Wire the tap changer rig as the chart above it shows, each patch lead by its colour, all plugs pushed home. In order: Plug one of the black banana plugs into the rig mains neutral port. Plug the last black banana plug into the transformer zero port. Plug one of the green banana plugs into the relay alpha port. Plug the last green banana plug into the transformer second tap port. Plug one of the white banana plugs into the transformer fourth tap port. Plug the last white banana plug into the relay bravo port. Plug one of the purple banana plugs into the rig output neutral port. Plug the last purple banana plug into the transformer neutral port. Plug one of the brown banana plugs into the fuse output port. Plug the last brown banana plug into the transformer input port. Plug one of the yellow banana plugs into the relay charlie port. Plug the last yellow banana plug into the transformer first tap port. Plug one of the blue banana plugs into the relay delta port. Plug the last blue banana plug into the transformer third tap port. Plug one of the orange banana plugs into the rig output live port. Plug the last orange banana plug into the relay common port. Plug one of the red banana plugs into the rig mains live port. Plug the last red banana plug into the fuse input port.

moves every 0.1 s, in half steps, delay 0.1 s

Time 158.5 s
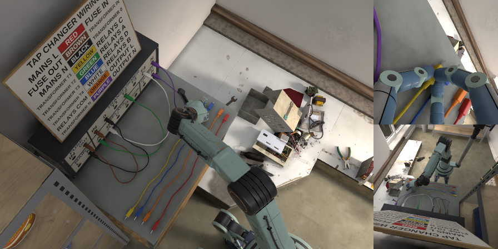C567 R537810399539572558592465481004t500489646i504503643m489509646e559728299

R497468495t500507497i498498499m510492495
R498470493i499499499m509492495
R498484496t500506497m508493495
Rt500506497i500501500m507493495
Rt500505498i501501501m506494496
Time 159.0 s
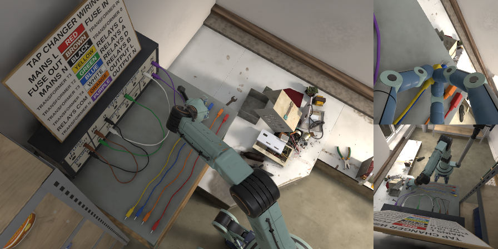C567 R537804398539572557592465480003t500488646i503502642m489509647e560726297

hold
R496486499500496500500t500507497i498498499m509492495
R488462493502488501500t500510495i495497497m511491493
R480440487502482504500
R472424481503476505500t500509495
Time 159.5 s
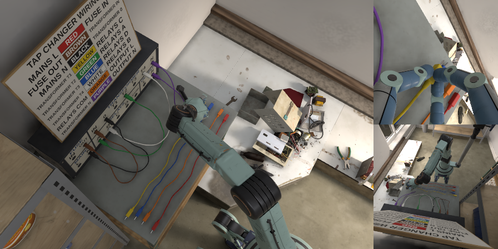C567 R535800398537572559592466484004t500488646i504502643m489509646e561725295

R464424477503470505500
R457432474504466508500
R454446471504466508500i496497497m512490493
R453458473504464508500
R453468473504464508500m511491493
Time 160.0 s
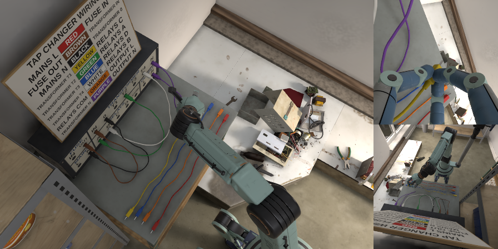C567 R524781392514571569595471509003t500489646i503502642m489509646e570717283

R451476472504464508500t500510495i494496496m513490492
R449486471502464507500t500512494i493496495m514489490
R449490471504464508500t500510495i495497497m513490492
R451492472504464508500t500511494i494496496m514489491
R449492471504464508500t500513493i492495495m516488489
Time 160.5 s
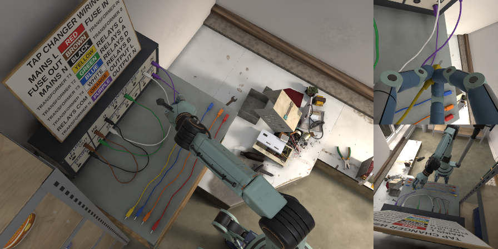C567 R510775384485568572589477540002t500489646i503501642m490509646e576714275

R448492472504464508500
R448494472504464508500
R448496472504464508500i493496495
R449496471502464507500
R449494471502464507500t500512494m515488490
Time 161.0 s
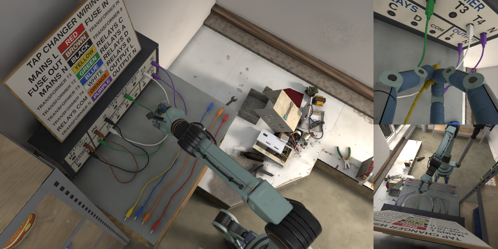C567 R495773376457563565572480567002t500489646i502501642m490509646e578713272

R448494472504464508500
R446500481504464508500
R442510490504462508500
R442528506504464508500t500511494i494496496m514488490
R444546520502468507500
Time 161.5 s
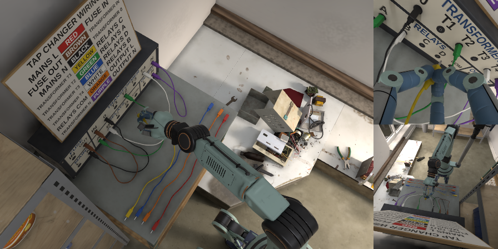C567 R480773370435558549547481586002t500489646i502501642m490509646e576714275

R456558524502476507500
R472566519501484506500
R485568513500490503500
R488568509t500509495i497498498m511489492
R487560507t500507496i499499499m509491494
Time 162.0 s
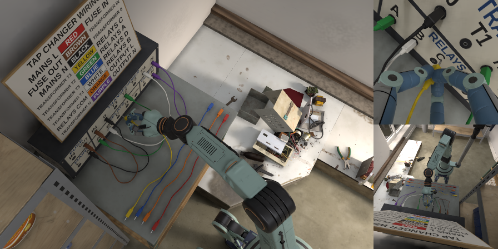C567 R470789374424554536530481593002t500489646i502501642m490509646e566720288

R483544509
R485528509t500508496
R493512505t500509495i497499498m510490493
R500502500502500501500t500510495i497498498m511490493
hold
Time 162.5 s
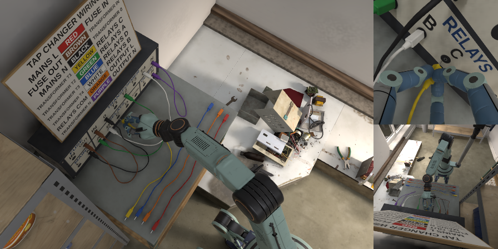C567 R466800376424554535530481594003t500488646i503501642m490509647e562724293

R500498500m511489492
R499498502498502499500
R498498506497506495500
R497498508497506495500
R496498505
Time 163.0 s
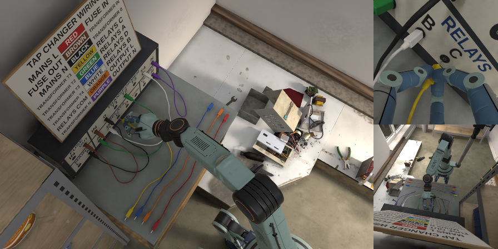C567 R466799377425555537532481593002t500489646i503501642m490509646e561724293

R496500502
R495500503
R493500505
R491500505
R492500504
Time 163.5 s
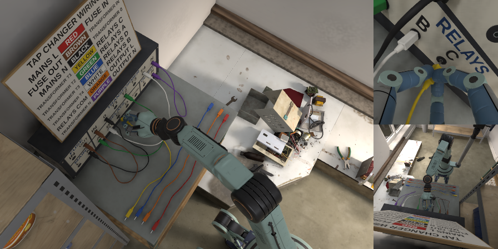C567 R465799378426556537532482593002t500489646i503501642m490509646e561725294

hold
Rt500512494i495497497m513488491
Rt500513493i494496496m515487489
Rt500515492i492495495m517486488
R499502502502500501500
R499502502502498504500t500514492
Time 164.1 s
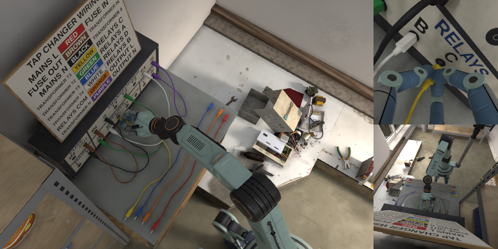C567 R464799378426556537533482593002t500489646i502501641m490509646e560725294

R496502505502498504500
R493502505
R488504506
R487504507
R485502509i494496496
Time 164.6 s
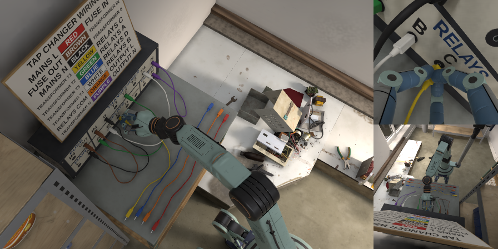C567 R463799379425555537532481593002t500489646i502501641m489508646e559726295

R483504509
R483506509
Rt500515492i493496496m518486487
hold
Ri493496496m519486487
hold
R492504504t500508496i497498498m510493494
R497502500t500501500i499500500m501500500
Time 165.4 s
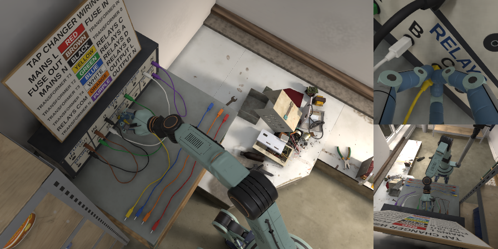C567 R462799380425555537532481593001t500489646i501500641m489508646e559727296

R501500498t500498500i502501500m498501500
R504500498t500496500i504502500m497501500
R508500496t500499500i502501500m499499500
R513496493t500498500i503501501m498500500
R520490488t500495500i508504503m496502500
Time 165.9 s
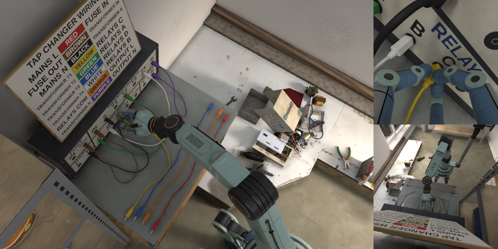C567 R463799379425555537532481593007t500485646i504502641m487510647e559726295

R529484482i510506504m496501500
R532470479t500496500i510506504
R523446480i507505503
R518426481i505503502
R519414482501496498500
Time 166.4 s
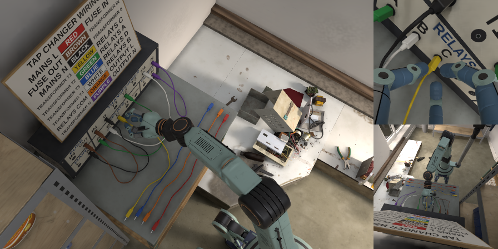C567 R470791375425554537532481593021t500480646i514508645m483511647e565721289

R530414478501488498500
R542426466504476498500t500499501
R540452455505468497500
R525478451507466495500
R511496450507464495500
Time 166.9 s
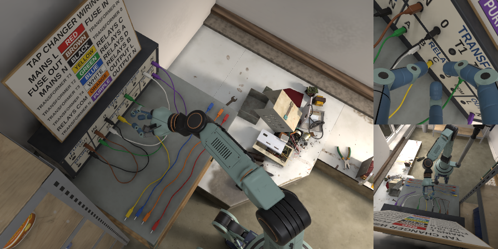C567 R478771366421555527517478596024t500479647i517510646m483510647e574715279

R501506447507462495500
R498510448505462497500
R498510448507462498500
R499510449507462498500
R498510448507462495500
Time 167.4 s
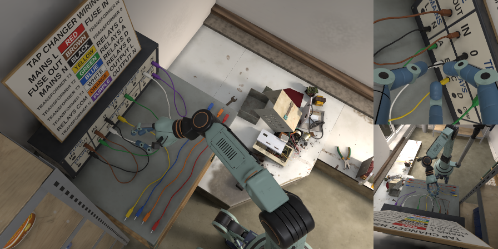C567 R479772351418557503483471594024t500479647i517510646m483510647e575714277

R498512448507464495500
R498512448505464497500
R499510449505462497500
R497510452507462495500
R497514452507464495500
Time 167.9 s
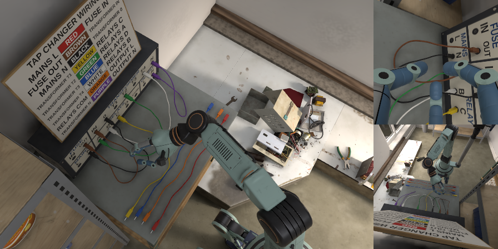C567 R479775336423560478451467580024t500479647i517510646m483511647e574715279

R497518449505464497500
R497520452505464497500
R497524455507464495500
R497528455507462495500
R497532455505462497500
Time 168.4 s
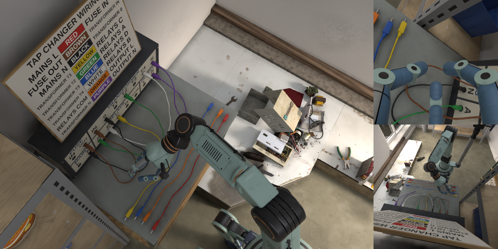C567 R479780322437565458426465557024t500479647i517510646m483511647e571716282

R498536458505464497500
R496540459507464495500
R498542460508464496500
R497540468507470498500
R499530476504478498500
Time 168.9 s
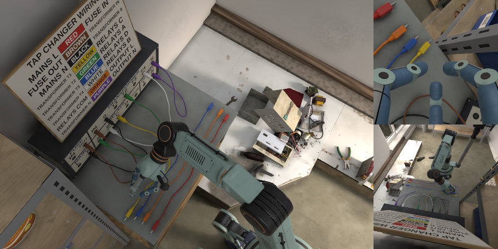C567 R479791309457571444410465525024t500479647i517510646m483511647e565720286

hold
hold
R500500500
hold
R492510491500494500500t500506500i496498501m505497500
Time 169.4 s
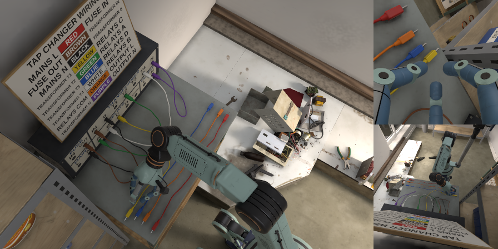C567 R479795306463572441408465516024t500479647i517510646m483511647e562721287

R480524474500484500500
R470536464500478500500t500506500i495498500m505497500
R468538463500476500500t500502499i498499499m502499499
R473538466500480500500t500506497i492495496m507496496
R479536476500486500500t500501499i499499499m501499499
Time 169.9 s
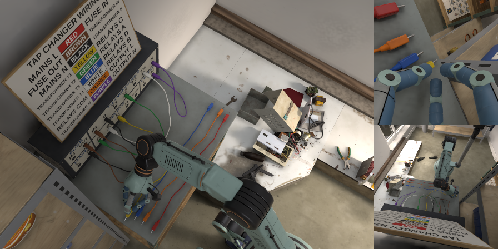C567 R473803298474572436406465499013t500486647i513508647m488507646e555725289

R488530486500490500500t500505498i493496497m506496497
R495524493t500509496i489494494m511493494
R498516499t500514493i483490489m517490489
Rt500508496i489494493m510494494
R496508502500508500500t500506497i491496494m507495495
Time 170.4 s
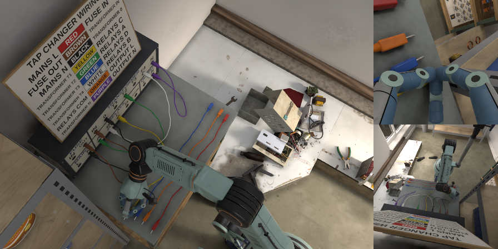C567 R471808295478572434406466494000t500493644i506503643m495504643e550729291

R491506505500520500500t500505498i492496495m506496496
R488506509500526500500t500504498i493496496
R488506509500528500500i493497496m505496497
R488506509500530500500
R488506509500530500500t500503498i494497496
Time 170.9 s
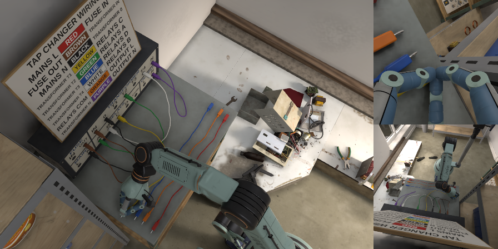C567 R468808297466572440407466512000t500493644i507503644m495504643e554726289

R488506509500530500500m505497497
R488506509500530500500
R491506505501524498500t500505498i492496496m506496497
Ri491496495m507495496
R496502502502504501500i492496495m506496496
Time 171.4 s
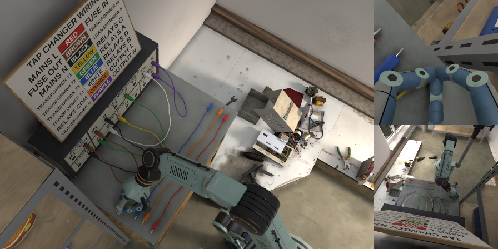C567 R466808298453572449412466534000t500492643i507503644m495504643e558723286

R496496502t500500501i497499499m501499500
R497486500t500495502i503503502m495502503
R500478500t500494502i506504503m493504503
R506480505500496500500t500489501i510507502m489506502
R512490514500488500500t500491501
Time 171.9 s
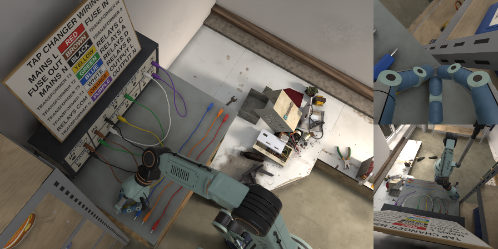C567 R465805299452572450412466534008t500487646i510506646m490506646e560722285

R515494520500482500500
R518494522500480500500
R516496515500484500500
hold
hold
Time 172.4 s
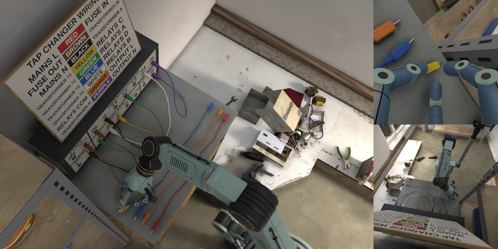C567 R470804303460572444409465521025t500479647i517510646m483510646e558724288

R500500500
hold
R498500499500508500500
R495500496500520500500
R493502492500528500500
R493502492500532500500
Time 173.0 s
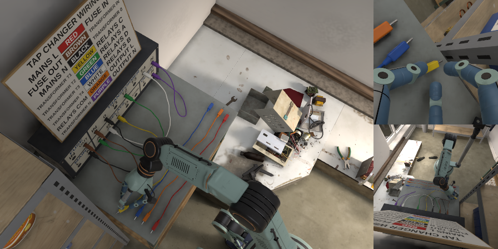C567 R469804303456572447410465528025t500479647i517511646m483510646e559723287

R492506491500532500500
R492512491500532500500
R495520493500524500500
R498526496500512500500
R497522500500506500500
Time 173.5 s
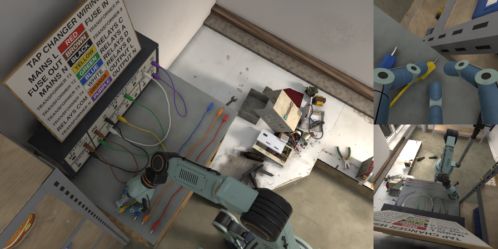C567 R467807301443572461421466551025t500479647i517511646m483510646e565719281

R496512505
R498506503
R501508498
R502508497
hold
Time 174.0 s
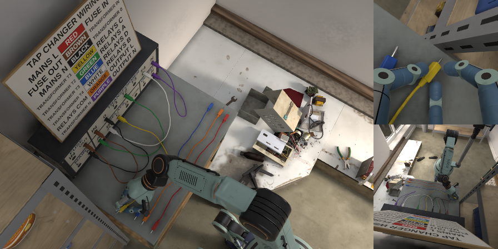C567 R466810301442572462423466554023t500482645i517511646m483510646e564719282

Rt500496502m499500501
Rt500501502i496497500m502497501
Rt500502501
Rt500503501m503497500
Rt500504501i496497500m504497500
Rt500499501i499499500m501499500
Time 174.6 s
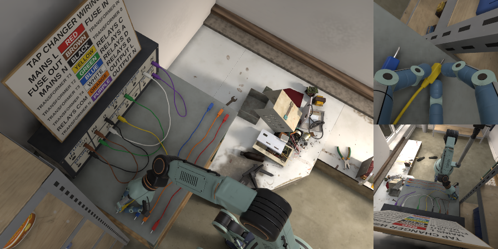C567 R467810301442572462423466554015t500485646i514508646m486509647e564719282

Rt500504497i492495495m508494495
Rt500510494i485492491m516489490
Rt500513493i483490489m518488488
R500500500t500511494i491495494m514489490
R500494500t500512494i491495494m516488489
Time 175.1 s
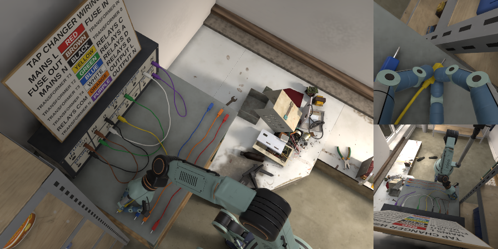C567 R467810301442572462423466554005t500488645i505503642m490508645e564719282

R500484500t500513493i490494494m517487488
R503472502t500508496i498499499m511490493
R506466502m511489492
R505478504
R502494501i499499500m511488492
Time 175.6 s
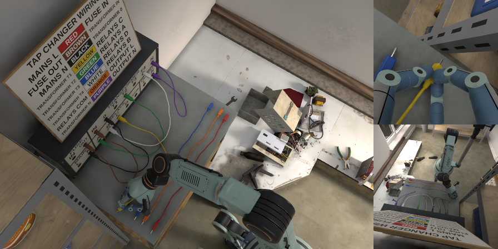C567 R467805301442572462423466554003t500488645i503502641m489508646e566718280

hold
hold
R524502486500502500500
R550504468500504500500t500509495i499500500m510487492
R570502456502508501500
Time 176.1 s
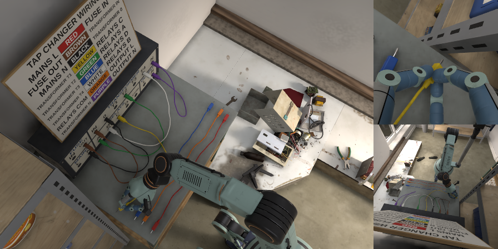C567 R469804300442572463423466554003t500488645i503502641m489508646e568717279

R579502450502514501500
R585496450499522502500t500510494i499499499m511487491
R588488459499528502500t499512493i497498497m513486489
R575474505499528502500t499514492i495496496m515484487
R558464553500526500500i494496496m516484487
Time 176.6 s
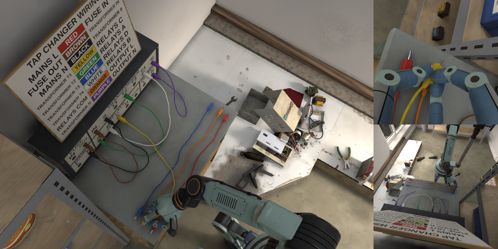C567 R491803288434571474434464566003t500488645i503502641m489507645e591710263

R538456578500524500500t499514492i495496497
R521450587500524500500t499514492m515484487
R497448589502522501500
R477448588502522501500
R467450591502524501500
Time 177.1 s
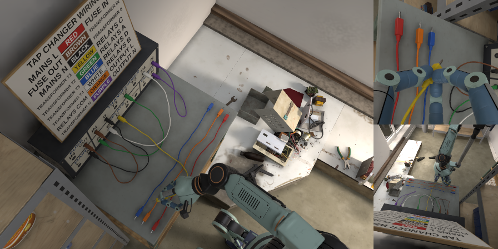C567 R500791308429569489452463580003t500488645i503501641m489507645e594710254

R465454590500526503500t499515491i497497498m515483487
R464460588500528503500
R461466592500528503500
R460476593502530504500
R460484596502534504500
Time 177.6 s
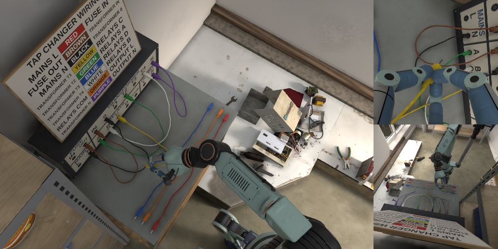C567 R490779333428569507473463589003t500488645i503501641m489507645e586710262

R460490593502534504500t499515492i498498499m515482487
R459492595502536504500
R459494595502536504500
R458496592502534504500t499516491m516482486
R454502578502530504500
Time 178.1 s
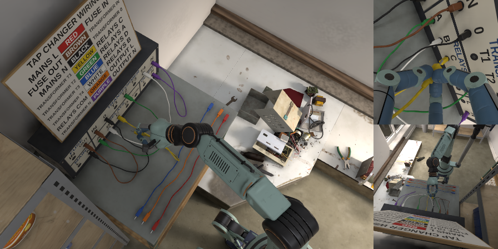C567 R479776360432567530503462592003t500487645i503501641m489506645e576714275

R453508560502524504500t499516491i499498499
R458510541500518503500
R465510526500512503500
R480506512502506501500t499513493i503501502m513483489
Rt499511494i506502504m511486491
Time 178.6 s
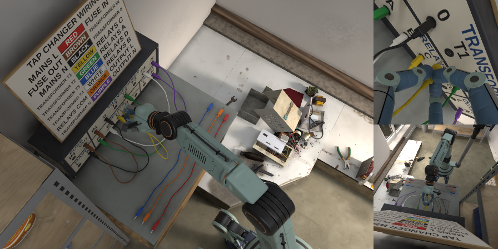C567 R468778375437565543523462590003t500487645i503501641m489506645e566719286

Rt499512493
R498500499t499512493i503501501m511487491
Rt500506497i497500498m507492496
Rm507492495
R499502502500496497500
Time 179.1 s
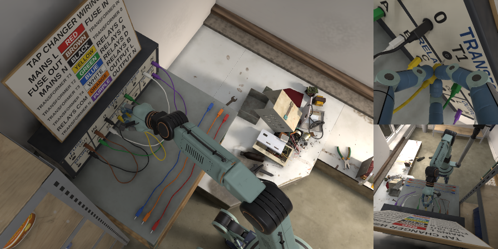C567 R467778376438565544523462589006t500488645i507503643m489507645e565720286

R496502505498494496500
R491502508497496498500
R489502507
R491500505
R493500505
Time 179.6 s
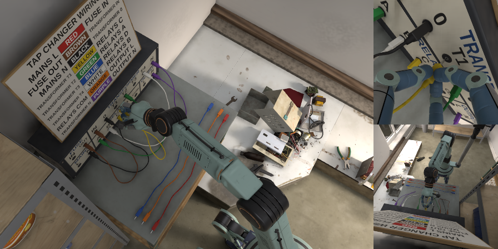C567 R465778377438567541520463591005t500487645i505503642m489507645e563721288

R493500505
R491500505i502501501m505491496
Rt499508496i500500499m507490494
Rt499510495i496497497m510489493
Rt499512494i493496495m513489491
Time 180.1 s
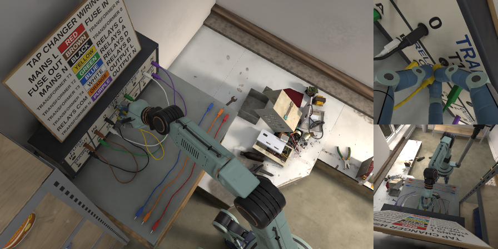C567 R464778378438567541520463591006t500487645i505503642m488507645e562722290

Rt499513493m514487490
R499500502t499517490i490494493m518484486
R498500503500498497500t499519488i487493490m521483483
R496500505498496496500t499519488i487493490m522483482
R493500505t499519488i488493491
